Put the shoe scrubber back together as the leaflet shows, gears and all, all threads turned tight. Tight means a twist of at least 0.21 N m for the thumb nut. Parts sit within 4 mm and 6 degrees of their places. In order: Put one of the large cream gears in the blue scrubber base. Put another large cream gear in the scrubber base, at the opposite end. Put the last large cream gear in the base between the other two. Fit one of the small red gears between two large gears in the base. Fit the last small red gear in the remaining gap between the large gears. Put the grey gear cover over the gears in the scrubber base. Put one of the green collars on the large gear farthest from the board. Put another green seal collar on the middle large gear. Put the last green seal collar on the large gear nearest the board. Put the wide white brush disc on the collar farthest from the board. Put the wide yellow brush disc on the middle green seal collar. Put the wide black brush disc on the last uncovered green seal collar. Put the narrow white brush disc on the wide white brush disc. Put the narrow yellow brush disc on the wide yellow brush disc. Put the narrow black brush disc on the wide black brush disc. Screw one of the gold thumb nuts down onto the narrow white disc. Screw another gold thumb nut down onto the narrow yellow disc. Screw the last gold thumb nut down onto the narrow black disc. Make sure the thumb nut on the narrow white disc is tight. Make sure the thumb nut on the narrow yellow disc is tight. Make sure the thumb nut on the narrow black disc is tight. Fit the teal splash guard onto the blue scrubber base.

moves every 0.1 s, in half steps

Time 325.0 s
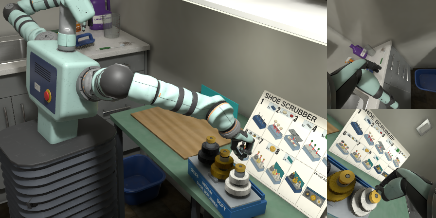C527 R567666498500600500597500523000t520541599i514544603m505538552e476599483 L413630731500600500480500402081t513510603i518411604m503410605e338606694

R501490504t493493505i499503502
R502498502500500500500i500501502
Rt497501502i500497501
R496496497t499503500i500496500
Rt500504498i501495498
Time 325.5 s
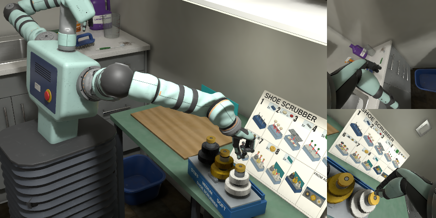C527 R567665499500600500597500523000t513535605i514546606m505537562e476599483 L414631731500600500480500402081t513510603i518411604m503410605e338606694

Rt501516494i503484494m500500498
Rt502516494i503484494m500500497
Rt501512496i502489496
Rt501504499i501498499m500499503
Rt500485503i500516503m499501519
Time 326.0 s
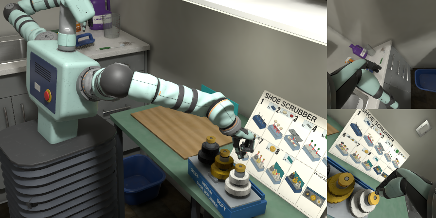C527 R567665499500600500597500523000t512537604i514544606m505536560e476599483 L413631731500600500480500402081t513510603i518411604m503410605e338606694

Rt499468502i500533501m498525540
Rt500455498i502538499m498546540
Rt501465497i504528497m499545526
Rt501477496i504519496m500530508
Ri502509498m500514500
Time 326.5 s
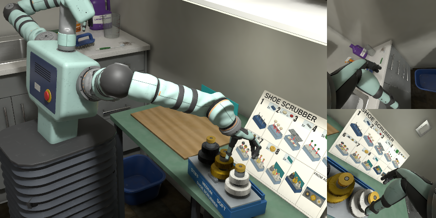C527 R567665499500600500597500523077t513493604i517585605m503580605e476599483 L413631731500600500480500402081t513510603i518411604m503410605e338606694

Rt500496499m500510500
hold
R498496500500498500500t500503501i500494501m500495500
R496496497500490500500t500509501i500488501m500488500
R497498495500482500500t500512501i500488501
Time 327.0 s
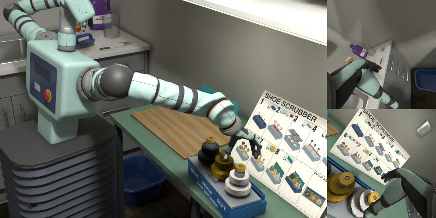C527 R567665499500600500597500526078t513492604i518583605m503583605e476600482 L413631731500600500480500402081t513510603i518411604m503410605e338606694

R497498493500474500500t500511501i500488500m500488500
R497498493500468500500t500512500i500488500m500488500
R497498495500466500500t500512500m500495500
R497498495500466500500i500496500m500495500
R497498495500466500500t500504500i500498500m500497500
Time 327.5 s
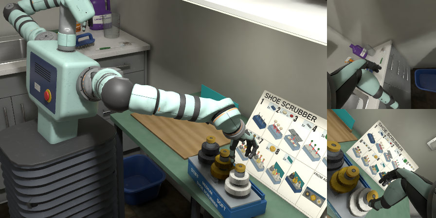C527 R567666498500600500585500553046t513510605i518567605m503570605e477608480 L413631731500600500480500402081t513510603i518411604m503410605e338606694

R497498495500468500500t499500500m500499500
R497498495502468500500t500507499i500493499m500497499
R497498495502466500500t500501500i500499500m500499500
R497498495500466500500t501507499i500496499m500497499
R499500496500468500500t500498500i500503500m500500501
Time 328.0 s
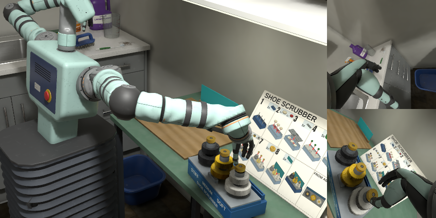C527 R566666496500600500563500578038t513514604i518564605m503566605e482613480 L413631731500600500480500402081t513510603i518411604m503410605e338606694

R499500496500470500500m500501500
R496500497500472500500e522516504
R496508497500482500500
R497518495498492500500e508516500
R496524497
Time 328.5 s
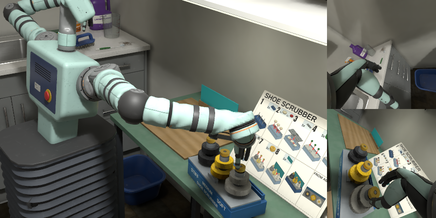C527 R566669496500600500546500589041t513512604i518566605m503567605e487616481 L413631731500600500480500402081t513510603i518411604m503410605e338606694

R496524497
R498514500500500500500
hold
hold
hold
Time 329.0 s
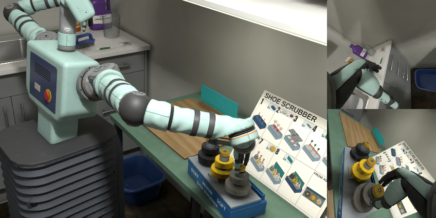C527 R566673495500600500545500589041t513512604i518566605m503567605e488617481 L413631731500600500480500402081t513510603i518411604m503410605e338606694

R496494499t500504500i500497500m500497500
Rt500505500i500495500m500495500
Rt500505500
Rt500504500i500496500m500495500
Rt500504500i500496500m500495500
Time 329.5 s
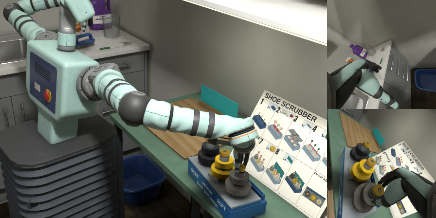C527 R566673495500600500545500589031t513518604i517561605m503561605e487617481 L413631731500600500480500402081t513510603i518411604m503410605e338606694

Ri500496500m500495500
Rt500504500i500496500m500495500
R496496499500502500500t500499500i500501500m501500500
R496496499500516500500t501513497i500492498m500496499
R498498500500530498500t503527491i500483495m500491497
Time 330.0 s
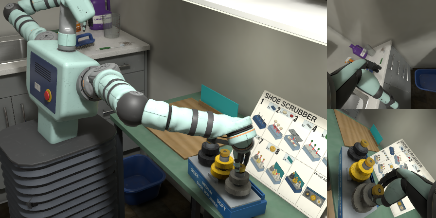C527 R566673495500600500553500585025t512520604i518558605m504558605e486617480 L414631731500600500480500402081t513510603i518411604m503410605e338606694

R498498500500536498500t505538481i499475490m500486494
R498496502500538500500t506537482
R498496502500538500500t508539480i499474489m501485494
R500496500500538500500t511539480i501473489
R500496498500538498500t514540479
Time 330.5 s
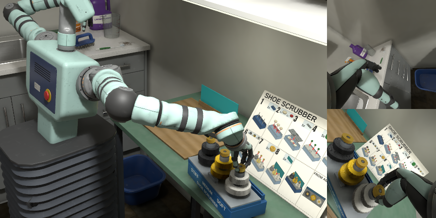C527 R566673496500600500579500561021t504522603i519555605m504557605e479614479 L413631731500600500480500402081t513510603i518411604m503410605e338606694

R500496498500538498500
R498496500500540500500
R498496500500540500500t518540478i496477489m499484493
R500496500500538500500
R498496498500536500500t522539478
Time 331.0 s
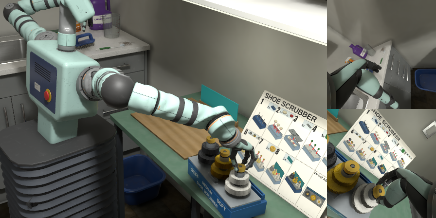C527 R566673496500600500595500530019t501523603i520553604m503558605e477605480 L413631731500600500480500402081t513510603i518411604m503410605e338606694

R498496498500524500500t523540478
hold
Rt525540477
Rt515540477
Rt509532485i498483493m501487495
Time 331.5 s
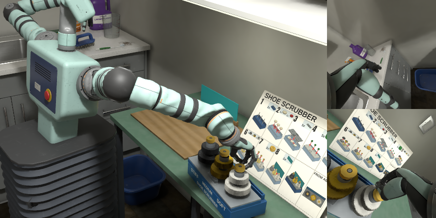C527 R567673497500600500597500523000t526551591i518547602m502553604e477601482 L414631732500600500480500402081t513510603i518411604m503410605e337606694

Rt494488507i500499500m501499500
Rt491470513i501506502m500506502
Rt490471512i501507502m500507502
Rt492475508i501506501m499505501
Rt492479506i500504500m500504500
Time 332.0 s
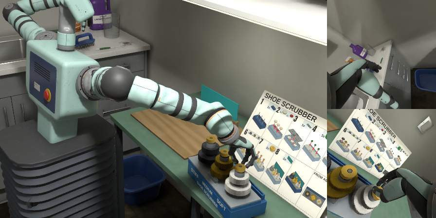C527 R566671497501600500597499522012t524533601i520555605m502561606e477601482 L413631732500600500480500402081t513510603i518411604m503410605e337606694

Rt490477503i500507500m500506499
Rt488476501i500512500m501511499
Rt493488500i499513500m501509499
Rt497497500i498509500m501503500
Rt501503500i498502500m501497500
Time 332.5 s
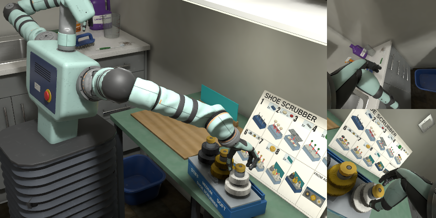C527 R566673496500600500597500523048t511509604i519569605m503570605e477601482 L413631731500600500480500402081t513510603i518411604m503410605e338606694

Ri499498501
R498496500
R498492498i500499500m500500501
R498474498
R496458501500498500500m500501500
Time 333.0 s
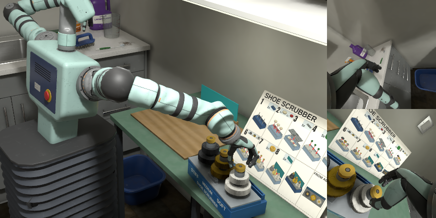C527 R567670496500600500597500523043t513511604i518567605m504568606e476601482 L414631731500600500480500402081t513510603i518411604m503410605e338606694

R491460512500488500500
R489474524500476500500
R486488530500466500500
R483496533500460500500
R482498537502458500500
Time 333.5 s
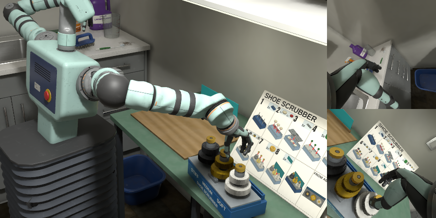C527 R563665504500600499587500549044t513511604i518567605m504568605e474604480 L413631731500600500480500402081t513510603i518411604m503410605e338606694

R482496537502458500500
R480498537500458500500e507528493
R482498537500458500500
R483498535502460500500
R483500533502464500500
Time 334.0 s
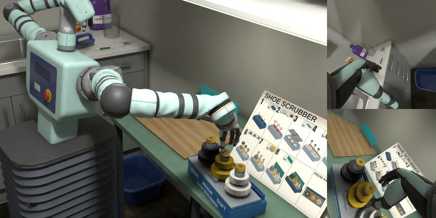C527 R559666514501600500561500579044t513511604i518567605m504568605e476611479 L413631731500600500480500402081t513510603i518411604m503410605e338606694

R487510522500474500500
R494520511500486502500
R495528505
R498530502
R498518500
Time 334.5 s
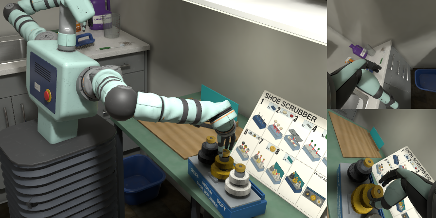C527 R558673517499600500553500585044t513511604i518567605m504568605e479613479 L413631731500600500480500402081t513510603i518411604m503410605e338606694

hold
hold
hold
R498496498500498498500t500505500i500495500m500495500
hold
R496496497m500495500
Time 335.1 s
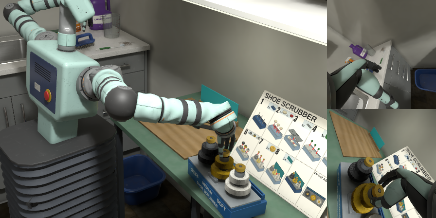C527 R558673516500600500553500585036t513515604i518563605m504564605e479613479 L413631731500600500480500402081t513510603i518411604m503410605e338606694

R496496497t500504500i500496500m500495500
Ri500496500m500495500
Rt500503500m500495500
Rt500503500i500496500m500495500
R498498500500502500500i500496500m500495500
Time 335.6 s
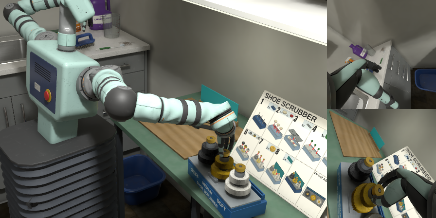C527 R558673516500600500553500585027t513518604i518558605m504558605e479613479 L413631731500600500480500402081t513510603i518411604m503410605e338606694

R498496500500514500500t500499500m500501500
R498496500500526500500t500507499i499497499m500498499
R498498500500530498500t502524493i499487496m500492497
R498498500502532498500t503531489i499483494m500489496
R498496500502532500500t503528490i499483494
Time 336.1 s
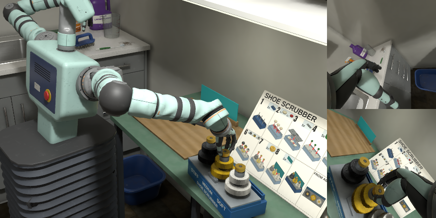C527 R557673517501600500570499571023t512521604i518556605m503557605e475609479 L413631731500600500480500402081t513510603i518411604m503410605e338606694

R500496498500532500500t505531487i499481493m500488495
R500498498498532500500t507534484i499479491m501486494e493476507
R501498496500532500500t509538481i498478490m501485494
R501496496500532500500m500484493
R501496496500532500500t511537481i494482492m499483493
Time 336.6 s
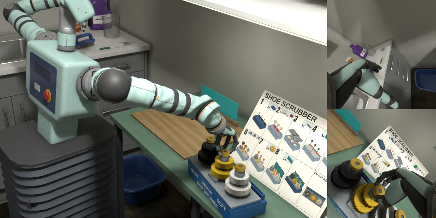C527 R557673517500600500589500545018t507523603i526548603m504559605e474602481 L413631731500600500480500402081t513510603i518411604m503410605e338606694

R500498498500532500500t512537481i491487494m499482492
R500496498500530500500t514537480i491485492
R503498496500520500500
R504498493
Rt512537482i500480491m501483494
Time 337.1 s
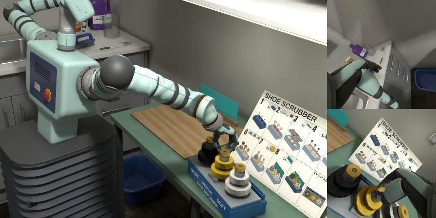C527 R558673519500600501596499529000t519541597i514548602m503554604e476595485 L413631732500600500480500402081t513510603i518411604m503410605e338606694

Rt502530483
Rt497515491i502480491m501484494
R493494486t496516491
R493486496498502500500t496517490i496480490m501484494
R491476506t496518488i499479489m500483493
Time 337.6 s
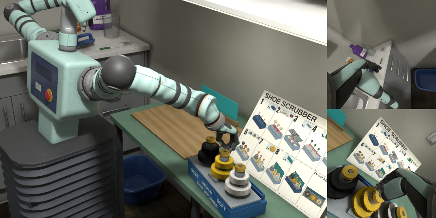C527 R558672519501600500596499528000t521544597i516547603m506551605e476594485 L414631731500600500480500402081t513510603i518411604m503410605e337607693

R491462506t497519487i500478488m499482492
R489456502t497519488i500479489
R493470503t497521486i499479489m497488495
R500490502t491486506i501506502m498509505
Rt491492506i501500502m499507507
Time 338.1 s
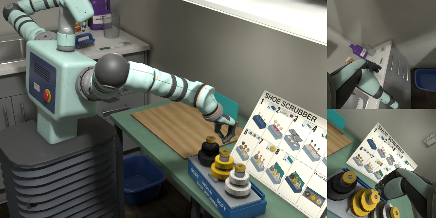C527 R557665520501600500596500528000t520541600i517547604m505540601e473593485 L413631731500600500480500402081t513510603i518411604m503410605e338606694

Rm499505506
Rt495498503i500496500m499499502
Rt499502501i500495500
R496496501500498500500t500503499i499496499m500500499
R494496507500492500500t500495499i500504500m500508500
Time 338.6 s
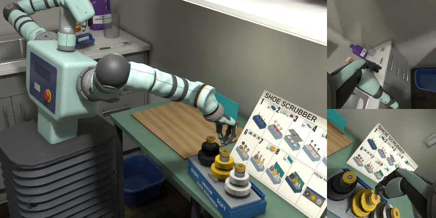C527 R557665520500600500596500529000t513535605i518544606m504542605e473593485 L413631731500600500480500402081t513510603i518411604m503410605e338606694

R494498511500486500500t500482500i501517500m500516501
R491498512500482500500t500476500i501521500m500524500
R491498514500480500500i500519500
R491496514500480500500
R489496514502480500500
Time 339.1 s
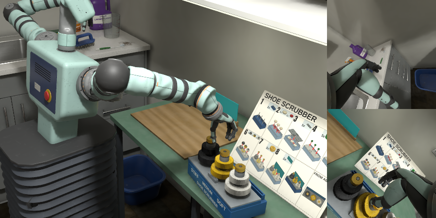C527 R555665524500600500590500544041t513513605i518566606m504566605e473596483 L413631731500600500480500402081t513510603i518411604m503410605e338606694

R489498514502480500500
R491498514500480500500
R491496514500480500500
R490496516500480500500
R490498516500480500500
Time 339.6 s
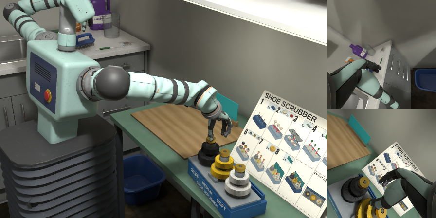C527 R553665529500600500578500562044t513511604i518567606m504567605e473600482 L413631731500600500480500402081t513510603i518411604m503410605e338606694

R489498514502480500500
R489496514502482500500
R491496514500482500500
R491498514500480500500
R491498514500480500500
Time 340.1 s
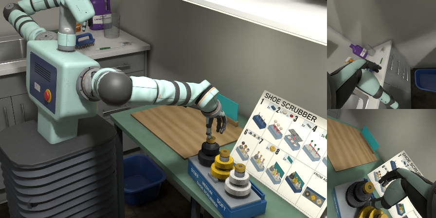C527 R551665533500600500565500576044t513511604i518567606m504567605e475603481 L413631731500600500480500402081t513510603i518411604m503410605e338606694

R489496514500480500500
R491498514500480500500
R491502512500484500500
R492508509502488500500
R495518503
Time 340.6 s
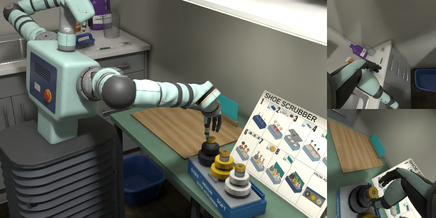C527 R549667537500600501553499585044t513511604i518567606m504567605e477606480 L413631731500600500480500402081t513510603i518411604m503410605e338606694

R498524500500498500500
R498526500
R498522500
hold
hold
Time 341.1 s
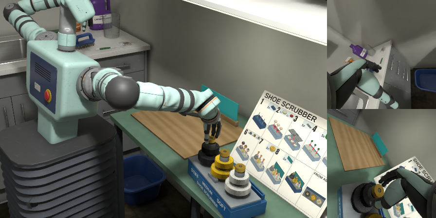C527 R549673537500600500553500585044t513511604i518567606m504567605e479606481 L413631731500600500480500402081t513510603i518411604m503410605e338606694

hold
R498498500t500505500i500496500m500496500
Rt500506500i500495500m500495500
Ri500495500
Rt500504500i500494500m500496500
Rt500504500i500494500m500496500
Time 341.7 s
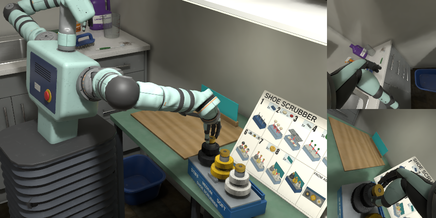C527 R549673537500600500553500585032t513517604i518561606m504562605e479606481 L413631731500600500480500402081t513510603i518411604m503410605e338606694

Rt500504500i500494499m500496500
Rt500504500i500494499m500496500
R498498498500504500500t500499500i500498500m500496500
R498498500500514500500i500499500m500496500
R498498498500526500500t500507499i499495499m500499500e493486503
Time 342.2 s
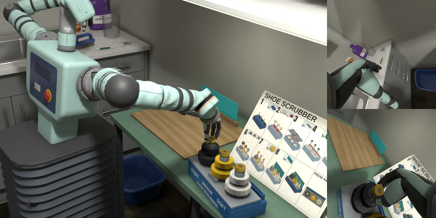C527 R549673537500600500557500582028t513517605i518558606m504557605e479605481 L413631731500600500480500402081t513510603i518411604m503410605e338606694

R498498498500534500500t502525493i499485495m500494498
R498498498500536500500t504538484i499475490m500488495
R498498498500534500500t505538482i499474489m500487494
R500498498500534500500i497475489m500486494
R500496498500534500500t506533485i494480491m500487494e501474515
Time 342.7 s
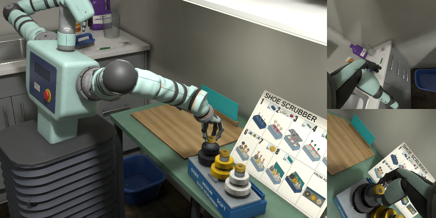C527 R548673538500600500582500557021t511522604i518555605m503558605e478597484 L413631732500600500480500402081t513510603i518411604m503410605e338606694

R503496495500534500500t507536482i498476489m501485494
R504498493500536500500t509537480m501484493
R504496493500534500500t510538480
R504496491498522498500
Rt513538480
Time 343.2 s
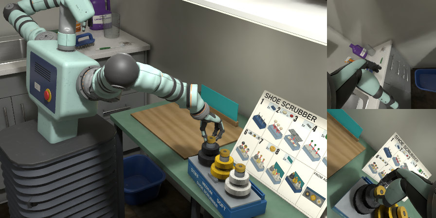C527 R548673539500600500594500535020t506522604i517552604m502558605e479594486 L413631732500600500480500402081t513510603i518411604m503410605e338606694

R505496487500504500500
hold
hold
Rt511530488i500483493m501487495
Rt504511497i500494498m501495498
Rt500499500i500501500m500501500
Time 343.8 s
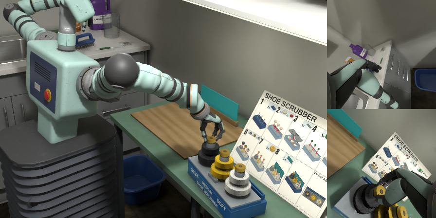C527 R548673538500600500594500535022t507521604i518553605m503559605e478594486 L413631732500600500480500402081t513510603i518411604m503410605e338606694

Rt499499500
Rt500499500i499502500m499502500
Rt500499500i499501500m500502500
Rt501494500i499504500m500505500
Rt503490500i499510500m501509500
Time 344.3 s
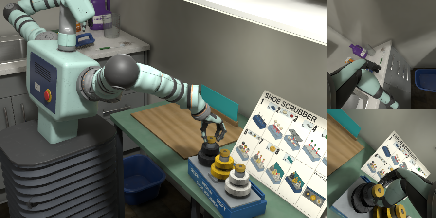C527 R549673537500600500594500534032t507517604i518559605m502563605e478594486 L413631731500600500480500402081t513510603i518411604m503410605e338606694

Rt504492500i499511500m501506500
Rt504496500i500508500m501502500
R498494502t503500500i500502500
R496480511i501499500
R492466529500498500500
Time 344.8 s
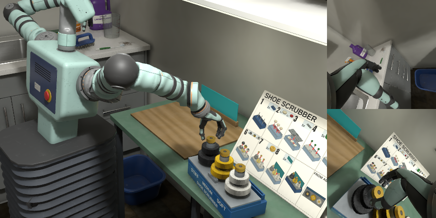C527 R549671538500600500594500534043t512511604i517568605m503567605e478593486 L413631731500600500480500402081t513510603i518411604m503410605e338606694

R486474567500496500500
R481488600500496500500
R492496619500496500500
R505498624502494500500
R515500624502492498500
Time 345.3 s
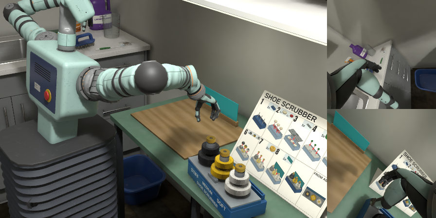C527 R547668569499600500592501539043t512511604i518567605m503567605e498600491 L413631731500600500480500402081t513510603i518411604m503410605e338606694

R522498623502492498500
R526498620502492498500
R529500618500492498500e597564596
R532500621500494498500e582548607
R534498621500494498500e567546610
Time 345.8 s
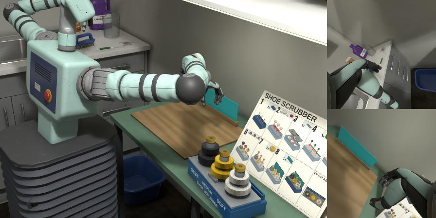C527 R556669603499600500590501545043t512512604i518567605m503567605e526617515 L413631731500600500480500402081t513510603i518411604m503410605e337606694

R537500620500494498500e553542611
R537500618500494498500
R537500616502492498500
R537500616503492496500
R537500618503494496500
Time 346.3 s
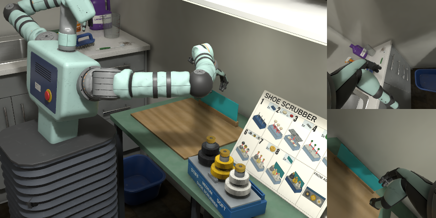C527 R566669636499600499587501550043t512512604i518567605m503567605e536627547 L413631731500600500480500402081t513510603i518411604m503410605e337607694

R537504616501494496500
R535516605501494496500
R530530590503494496500
R520540553
R509540514
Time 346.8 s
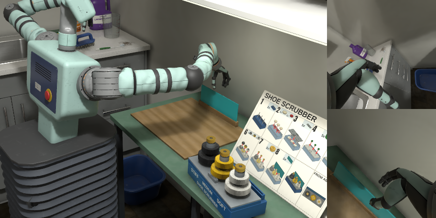C527 R573677660499600499584501554043t512512604i518567605m503567605e532633575 L413631732500600500480500402081t513510603i518411604m503410605e337607694

R505526497
R503510495
hold
R501498496
hold
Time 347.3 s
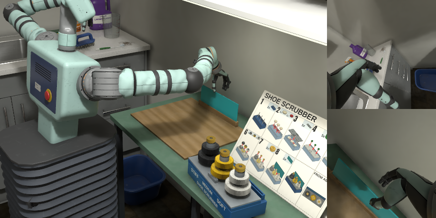C527 R574680660500600500584500554043t512512604i518567605m503567605e532636575 L413631731500600500480500402081t513510603i518411604m503410605e337607693

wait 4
R501496494
hold
hold
hold
Rt500505500i500494500m500494500
